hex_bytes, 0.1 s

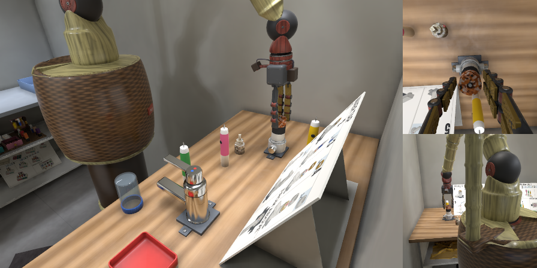R 232 350 717, 5 100 -4, 61 0 79, 54. Base. Camera 477, -3 48 88, 100 6 0

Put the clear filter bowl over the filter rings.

7F77FF78880080080096F800800800
